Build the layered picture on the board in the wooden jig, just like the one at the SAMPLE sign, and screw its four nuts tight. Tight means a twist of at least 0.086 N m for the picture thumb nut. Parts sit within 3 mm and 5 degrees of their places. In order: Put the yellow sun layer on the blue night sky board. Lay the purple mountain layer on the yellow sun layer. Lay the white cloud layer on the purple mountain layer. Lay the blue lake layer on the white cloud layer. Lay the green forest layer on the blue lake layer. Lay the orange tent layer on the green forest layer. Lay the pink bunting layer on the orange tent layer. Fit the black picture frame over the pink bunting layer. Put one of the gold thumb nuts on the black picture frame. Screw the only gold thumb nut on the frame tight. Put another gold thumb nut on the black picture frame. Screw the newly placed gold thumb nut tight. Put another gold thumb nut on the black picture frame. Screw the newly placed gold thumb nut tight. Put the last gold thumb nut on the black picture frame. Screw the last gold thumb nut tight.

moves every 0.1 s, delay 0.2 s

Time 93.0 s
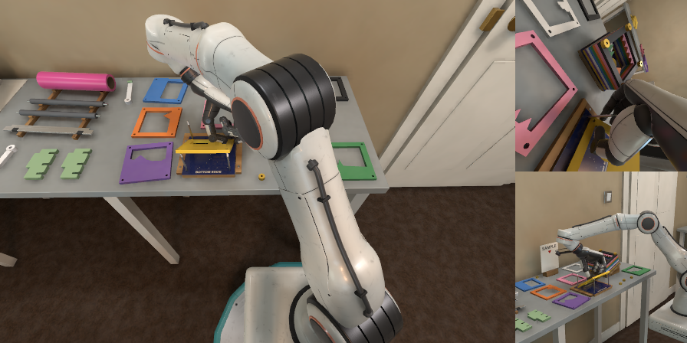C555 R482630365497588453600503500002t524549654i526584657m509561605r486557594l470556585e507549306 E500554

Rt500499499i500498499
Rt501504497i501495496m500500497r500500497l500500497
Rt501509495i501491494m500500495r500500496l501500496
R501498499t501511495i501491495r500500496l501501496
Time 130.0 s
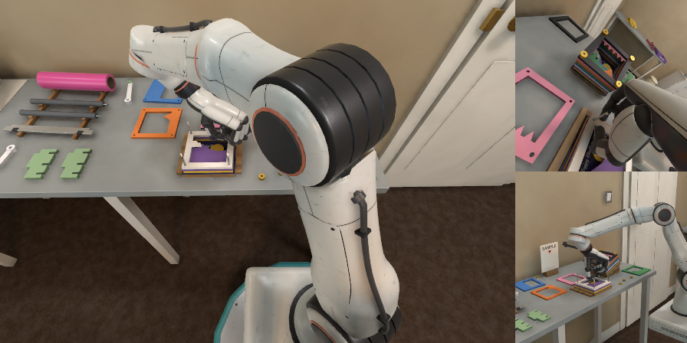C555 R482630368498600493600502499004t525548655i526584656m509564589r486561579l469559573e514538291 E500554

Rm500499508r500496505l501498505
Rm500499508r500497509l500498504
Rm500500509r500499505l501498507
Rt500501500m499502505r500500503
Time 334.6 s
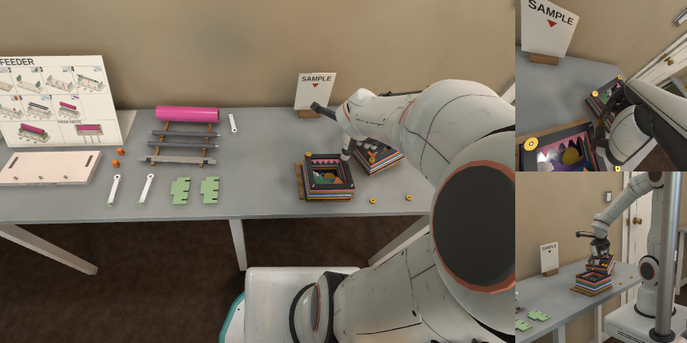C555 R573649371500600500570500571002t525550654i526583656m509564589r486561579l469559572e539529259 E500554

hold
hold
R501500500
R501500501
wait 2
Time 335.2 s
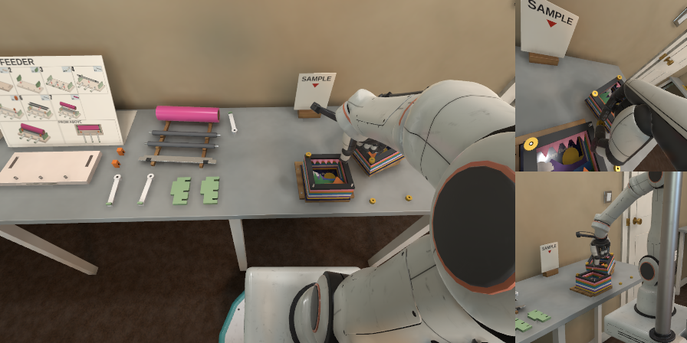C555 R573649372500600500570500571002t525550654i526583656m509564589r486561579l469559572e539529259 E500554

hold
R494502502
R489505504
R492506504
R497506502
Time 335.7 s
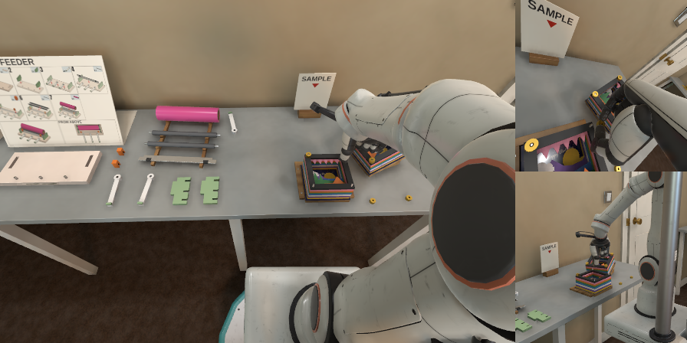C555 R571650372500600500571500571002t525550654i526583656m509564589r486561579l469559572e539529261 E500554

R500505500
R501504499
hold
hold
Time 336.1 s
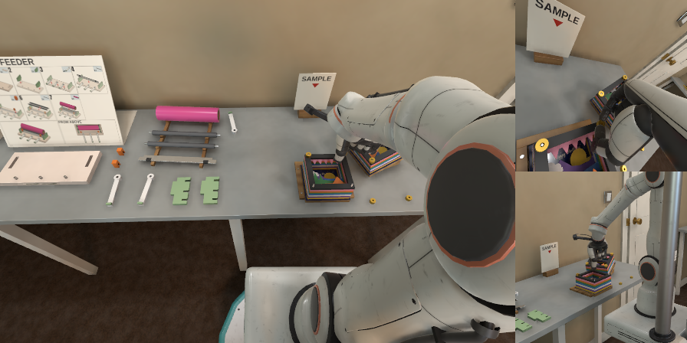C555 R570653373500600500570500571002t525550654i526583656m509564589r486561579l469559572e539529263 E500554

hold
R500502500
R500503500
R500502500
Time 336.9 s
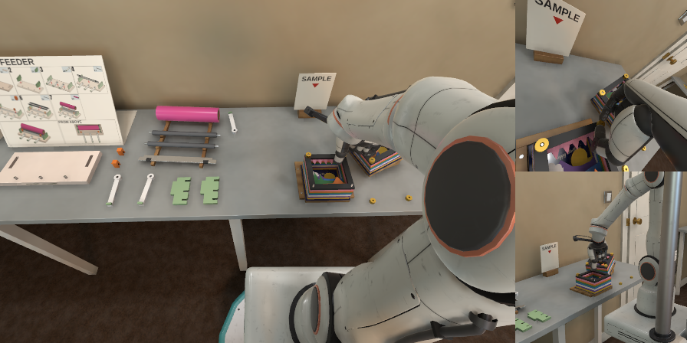C555 R570654373500600500571500571002t525550654i526583656m509564589r486561579l469559572e539529264 E500554

R499500499500514500500t502511495i502490495r500500501
R498500499500528500500t502512495i502489495
R498500499500538500500r499500500
R498500500500545500500i502488494m500500499
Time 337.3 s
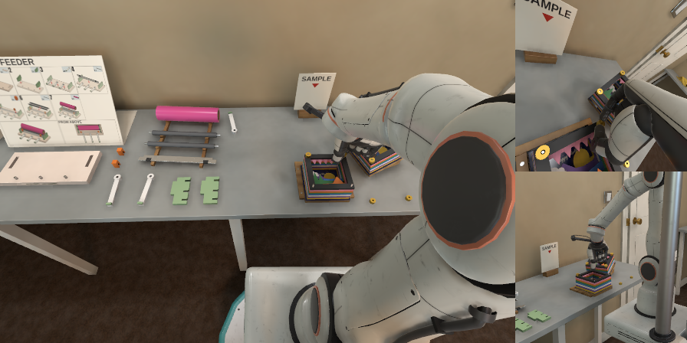C555 R569654373500600500584500554001t526551654i526583656m509564590r486561580l469559573e539529267 E500554

R498500501499549500500
R498500502498553500500r500501499
R499501502498555501500
R500501502499556501500
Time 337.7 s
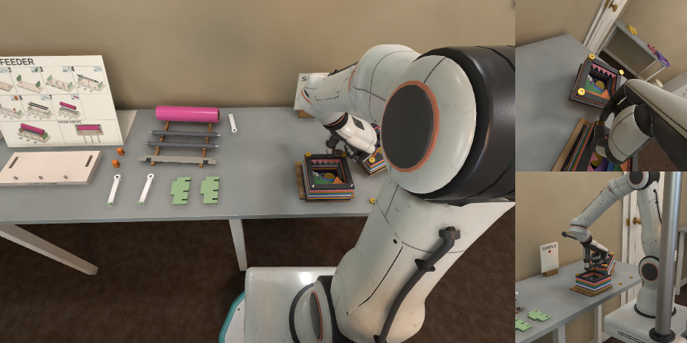C555 R569654373500600501599500483001t526551654i526582656m509564589r485561580l469559572e538533287 E500554

R500501502499558501500
R501501502499557501500
R502501502499557501500
R502501501500558501500
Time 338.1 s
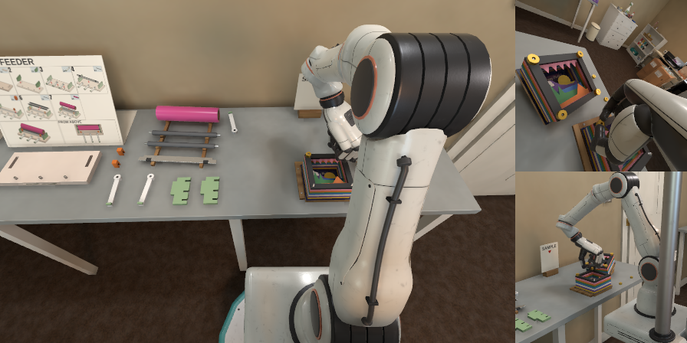C555 R568654374501600501541500409001t526551654i526582656m509564589r486561580l469559572e541542307 E500554

R503501501500557502500
R504501500501557502500t501510496i502489495
R504501499501551501500t500504498i501495498
R504501498501544501500t501500500i500500501
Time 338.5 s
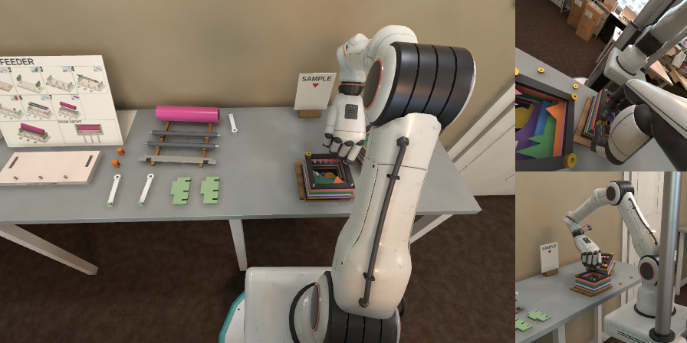C555 R568654374501600500466500406001t526551654i526582656m509564589r486561580l469559572e552549315 E500554

R503501498501529502500t501499500i500501500
Rt501499500i500502500
R501499499t501498500i500502499
R501499499501500500500t500498500
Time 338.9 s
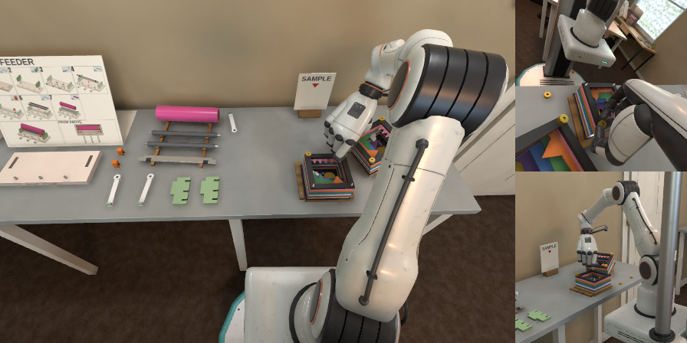C555 R569654374500600499430499429004t526549655i526585656m509564589r486561580l469559572e557549313 E500554

hold
R500499499
hold
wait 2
R499499498r501500500l499500500
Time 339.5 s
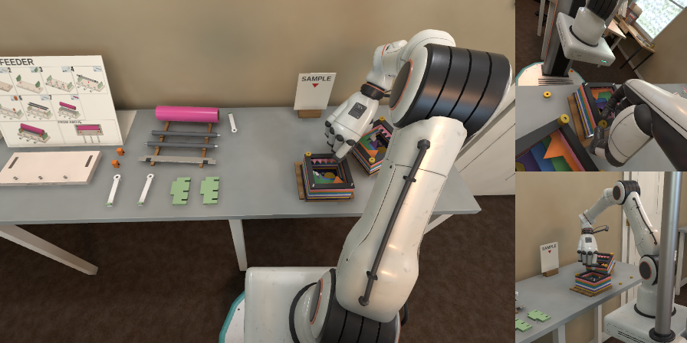C555 R569654374500600500429500429006t526548655i525586656m509564589r486561580l469559572e557548313 E500554

hold
Rm500499505r501498503l500498503
Rt499500500i500501501m500498510r500496505l501499505
Rm500497511r499497509l502498508
R500498499500495500500t499499500m499499509r499500506
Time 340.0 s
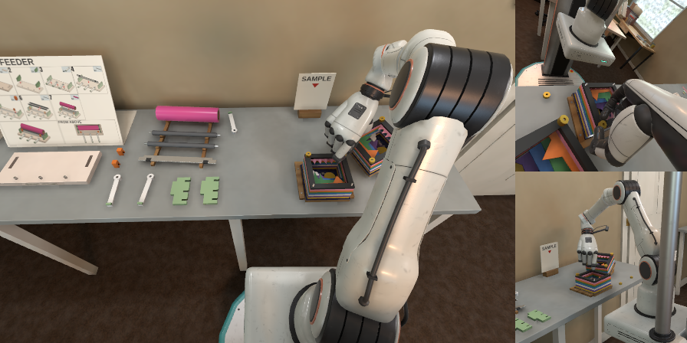C555 R569654374500600500429500429006t526547655i525586656m509563594r487559583l468558575e557548313 E500554

R498496500500481500500m499500506r500500504l500500504
R496495501500465500500r500500503l500500502
R496497500500452500500m500500502r500500503l500500502
R497499498500446499500r500500503
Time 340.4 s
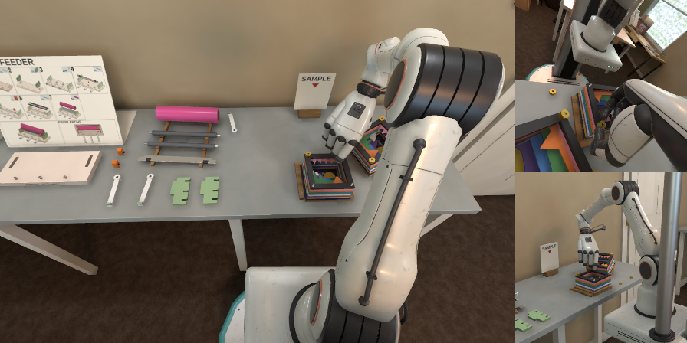C555 R568653375499600501461501408006t525546655i526587657m509561604r486558590l469557582e554549314 E500554

R498499497499443499500r500500503l501499502
R499499497499443498500m500501501r500499502
R500499498499442498500
R500498498500442498500
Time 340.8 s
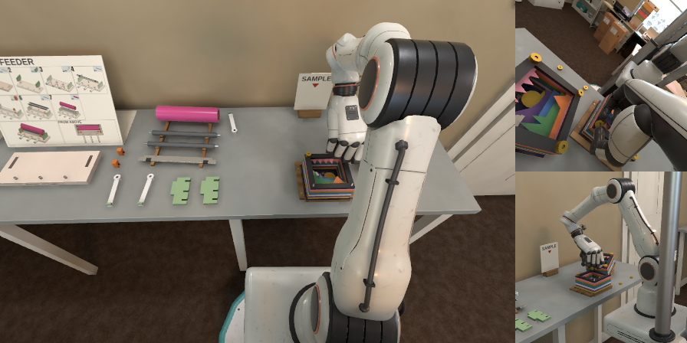C555 R568653374499600501535501406007t525546655i526587657m509561605r486557594l470556584e543544310 E500554

R500498497500443499500
R501498497500443499500
R502498498501445499500
R501499498501445499500t500501500
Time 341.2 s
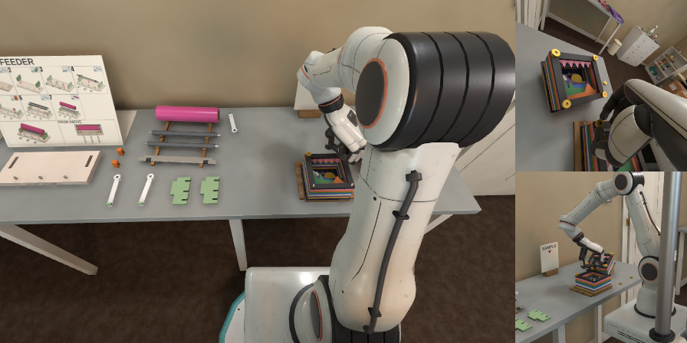C555 R568653373499600499594501467007t525546655i526587657m509562605r486557594l470556584e538534292 E500554

R501499498501449499500t500504499i500497499m500500499r500500499l500500499
R502499499501453500500t500503500i500497500m500500501r499500500l500500501
R502499499502458500500t500504500i500495500m500500501
R501498500502466500500t500503500i500501500m500500501r500500501l500500501
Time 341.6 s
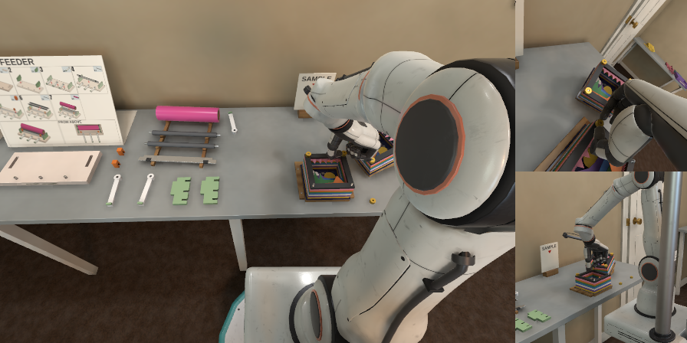C555 R570653373500600498586501550003t525549654i525585657m509562605r486557594l470556585e539529271 E500554

R501498500502480500500t500499500i500499500
R501499500502493500500t500502498i501495498m500500498r500500498l501500498
Rt500503498i501494498m500499495r500500496l501501496
Rt500504498i500495498r500500496
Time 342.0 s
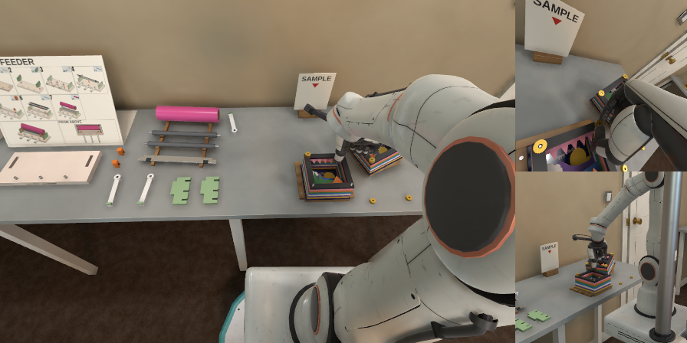C555 R570653373500600500570500571000t525551654i526583656m509562604r486557593l470556584e539529263 E500554

Rt500502500i500497499m500500495r500500496l501500496
Rm500500496r500501496l500501497
Rm500501496l500501497
R500501499t500503499m500501497r500501497l500501498
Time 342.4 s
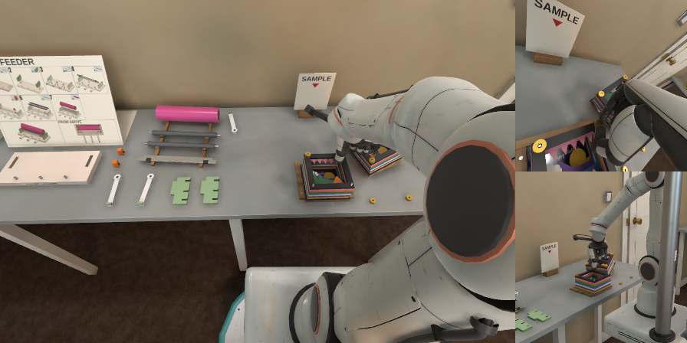C555 R570653373500600500571500571000t524551654i526582656m509561598r486557587l470557579e539529263 E500554

Ri501497499r500501498
Rm500500501r500501499
Rr500501501l501499501
hold
R500501499499506500500m500500501
R499501499499519500500m500500502r499500501l500500501
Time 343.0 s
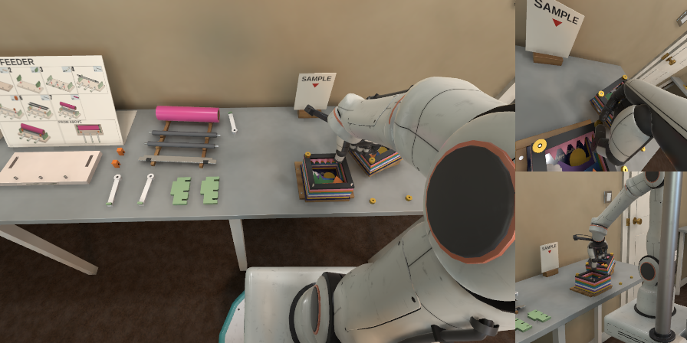C555 R570653373500600501571500571000t524551654i526582656m509562597r486559586l470557578e539529263 E500554

R498502499500532500500
R498502499500541500500
R498501500499547500500
R498502500499551500500
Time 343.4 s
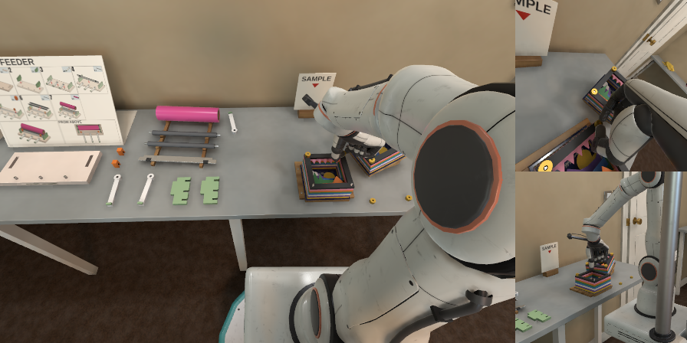C555 R569653373500600501594500534000t524551654i526582656m509562599r486558587l469557579e539529272 E500554

R498502501499554500500
R498502501498556501500
R499502501498556501500
R500502502499557501500
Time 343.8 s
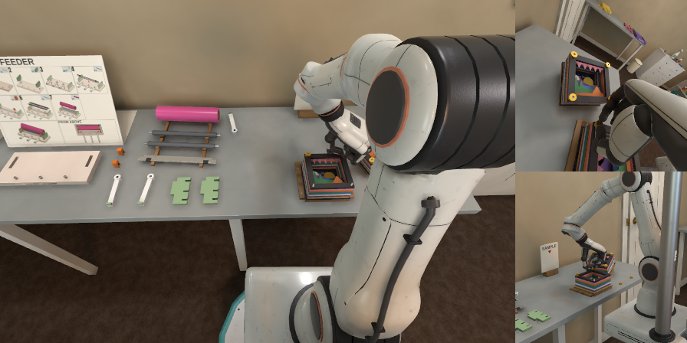C555 R568652373500600502589500454000t523551654i526582656m509562599r485558587l469557579e538535294 E500554

R500502502499558501500
R501502501499557502500t502503500i500497499r500500501
R502502501500557502500
R503502501500557502500
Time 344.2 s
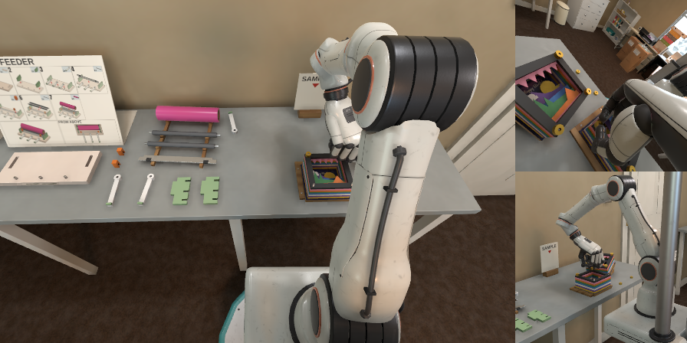C555 R568653374501600501522500402000t523551654i526582656m509562599r486558587l469557579e544545312 E500554

R503502500500555502500t502502499i500498499
R503502499500548502500t500501500i500499500
R502502498501538501500t500499500i500501500
R502501498501521501500t500499500i500502500
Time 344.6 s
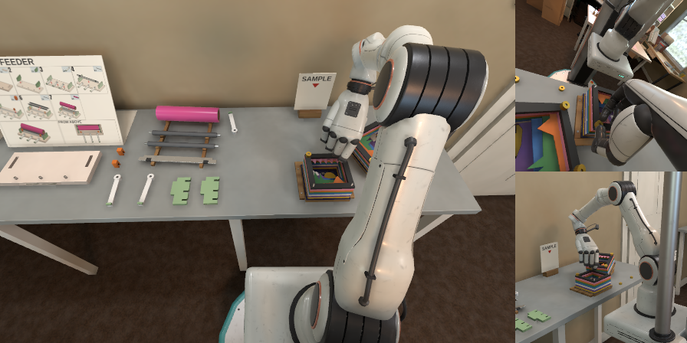C555 R568653375501600499444500417000t523550654i526582656m509562599r486558588l469557579e555549314 E500554

R501501497501503502500t501498500i500503500
R500500499501483502500t501497500i500503500
R500499499501466501500
R499499499500453500500
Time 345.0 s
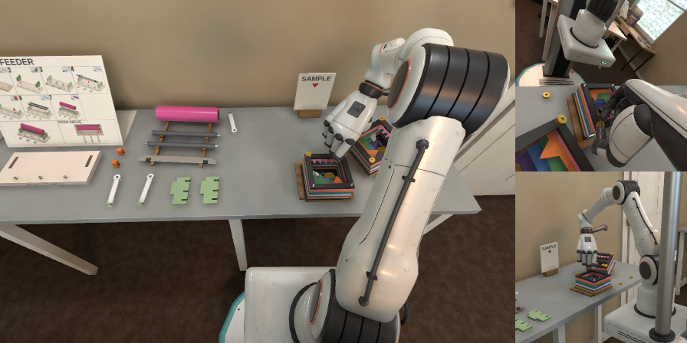C555 R568653374499600500444500417005t523548654i526585656m509562599r486558588l469557579e556549314 E500554

R498499498500445499500t501500501m500500503r500500502l500500502
R498499498500443498500t501500501m500500505r500500503
R499498498500442498500i499501500m500500503r500500503l500500502
R500498498499443498500m500500503r500500503l501500502
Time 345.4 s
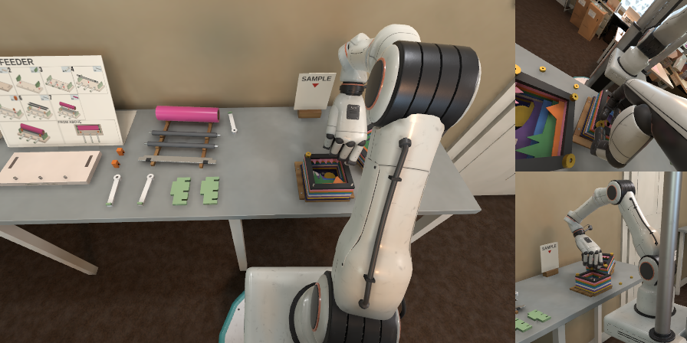C555 R568653374499600501522501403006t524547654i526586656m509562603r486558590l469557581e546546312 E500554

R500498498499442498500
R501498498500443499500m500500502r500499502l501499502
R501498498501444499500
R501498498501445499500
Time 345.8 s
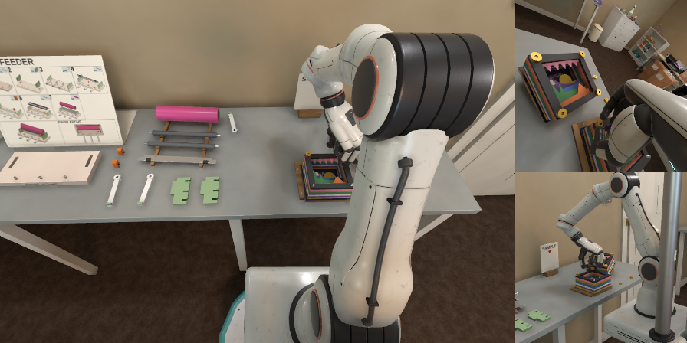C555 R569653373499600500589501455006t524547655i525587656m509562605r486558593l470556584e539537298 E500554

R501498498501445499500t500501500i500498500
R502498499501448499500t500503499i500497499
R502498499501453500500t500502500i500498500
R502499500502457500500t500504500i501495500
